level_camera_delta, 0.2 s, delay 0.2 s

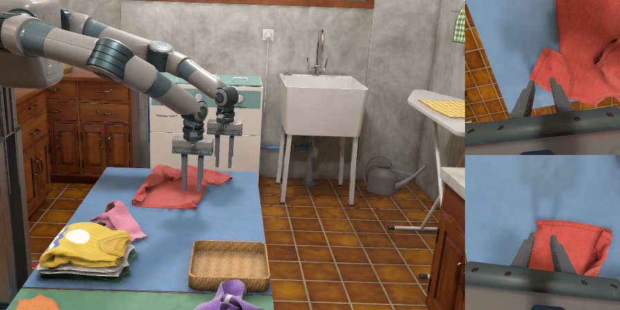R -113 629 1656, -1 100 0, -100 -1 7, 36. L -12 634 1924, -1 100 0, -100 -1 6, 36. Base. Camera 1476, 1 30 95, 100 -3 0

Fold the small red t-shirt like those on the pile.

R501500500500500498500 L502500499500501499500 B500500500
